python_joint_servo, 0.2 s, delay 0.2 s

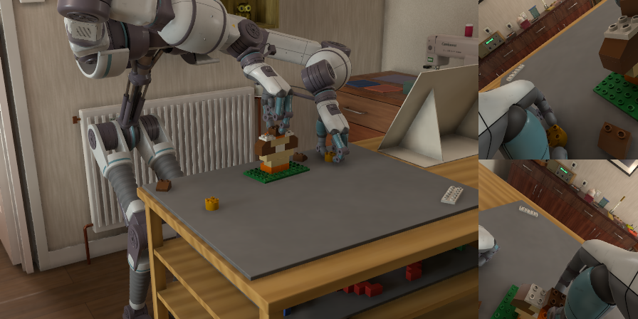R joints 145 25 -110 122 63 -77 105, 647 58 143, 1 0 -100, 100 -3 1, 13, tips 21 36 153, 23 81 155, 9 56 79. L joints 86 65 -62 124 48 -67 48, 669 247 12, -1 0 -100, -98 20 1, 22, tips 24 -28 133, 25 -88 135, 9 -54 93. Torso joints 343. Base. Camera 1788 -888 546, -77 55 -32, 59 81 -2
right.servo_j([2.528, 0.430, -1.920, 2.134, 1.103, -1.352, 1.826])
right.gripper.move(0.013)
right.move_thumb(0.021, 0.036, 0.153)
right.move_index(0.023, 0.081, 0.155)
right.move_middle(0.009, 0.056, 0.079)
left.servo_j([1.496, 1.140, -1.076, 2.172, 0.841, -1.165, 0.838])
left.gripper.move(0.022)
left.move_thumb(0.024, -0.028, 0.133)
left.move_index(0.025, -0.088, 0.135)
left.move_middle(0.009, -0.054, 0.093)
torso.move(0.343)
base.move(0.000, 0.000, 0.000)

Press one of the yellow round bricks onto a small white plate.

right.servo_j([2.529, 0.433, -1.919, 2.134, 1.106, -1.352, 1.821])
right.gripper.move(0.015)
right.move_thumb(0.021, 0.034, 0.153)
right.move_index(0.023, 0.082, 0.155)
left.servo_j([1.494, 1.141, -1.077, 2.174, 0.838, -1.165, 0.841])
left.gripper.move(0.013)
left.move_thumb(0.024, -0.034, 0.132)
left.move_index(0.025, -0.082, 0.134)
left.move_middle(0.009, -0.054, 0.092)
